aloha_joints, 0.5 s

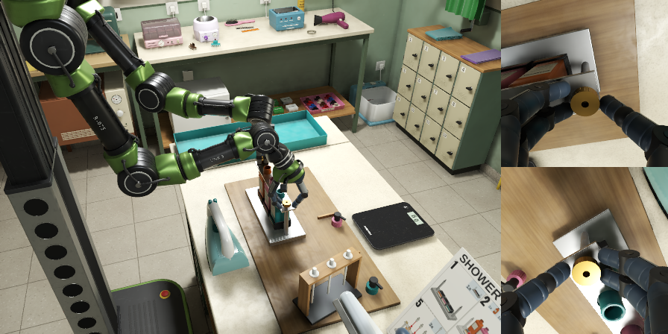R joints 2 9 94 -16 -67 -155, 583 -266 167, -1 0 -100, -91 43 1, 27, tips 0 -22 145, 12 21 147, -12 22 147. L joints -33 31 62 -39 -102 -79, 583 -26 167, 1 -1 -100, 29 96 -1, 26, tips 0 23 145, 12 -22 147, -12 -18 147. Torso joints 833. Base. Camera 236 -1160 1006, 21 78 -59, 96 -28 -3
[-0.577, 0.541, 1.079, -0.679, -1.774, -1.377, 0.20, 0.000, 0.023, 0.145, 0.012, -0.022, 0.147, -0.012, -0.018, 0.147, 0.032, 0.161, 1.641, -0.280, -1.170, -2.711, 0.21, 0.000, -0.022, 0.145, 0.012, 0.021, 0.147, -0.012, 0.022, 0.147, 0.833, 0.000, 0.000, 0.000]

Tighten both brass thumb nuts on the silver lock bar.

[-0.572, 0.580, 1.015, -0.660, -1.846, -1.260, 0.22, 0.000, 0.023, 0.146, 0.012, -0.022, 0.147, -0.012, -0.022, 0.147, 0.054, 0.148, 1.657, -0.179, -1.126, -2.869, 0.21, 0.000, -0.022, 0.145, 0.012, 0.021, 0.147, -0.012, 0.021, 0.147, 0.833, 0.000, 0.000, 0.000]
